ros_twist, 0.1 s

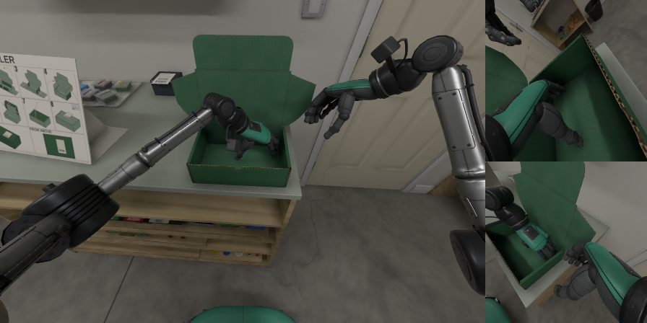R 525 -188 1017, -18 35 -92, 92 38 -3, 57, tips 15 11 124, 21 83 125, 4 82 125, -13 84 121, -28 86 109. L 559 -39 878, 16 4 -99, -18 98 1, 96, tips 15 12 123, 21 -105 124, 4 -106 125, -13 -107 122, -28 -104 102. Base. Head 0 39. Camera 141 1 1292, 69 1 -73, 1 -100 0

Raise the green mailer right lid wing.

right_twist: {linear: {x: 0.000, y: 0.000, z: 0.000}, angular: {x: 0.00, y: 0.00, z: 0.00}}
right_gripper: {position: 0.057}
right_thumb: {thumb_x: 0.000, thumb_y: 0.000, thumb_z: 0.000}
right_index: {index_x: 0.000, index_y: 0.000, index_z: 0.000}
right_middle: {middle_x: 0.000, middle_y: 0.000, middle_z: 0.000}
right_ring: {ring_x: 0.000, ring_y: 0.000, ring_z: 0.000}
right_little: {little_x: 0.000, little_y: 0.000, little_z: 0.000}
left_twist: {linear: {x: -0.009, y: 0.000, z: 0.008}, angular: {x: 0.00, y: 0.00, z: 0.00}}
left_gripper: {position: 0.096}
left_thumb: {thumb_x: 0.000, thumb_y: 0.000, thumb_z: 0.000}
left_index: {index_x: 0.000, index_y: 0.000, index_z: 0.000}
left_middle: {middle_x: 0.000, middle_y: 0.000, middle_z: 0.000}
left_ring: {ring_x: 0.000, ring_y: 0.000, ring_z: 0.000}
left_little: {little_x: 0.000, little_y: 0.000, little_z: 0.000}
cmd_vel: {linear: {x: 0.000, y: 0.000}, angular: {z: 0.00}}
head: {pan: 0.00, tilt: 0.00}
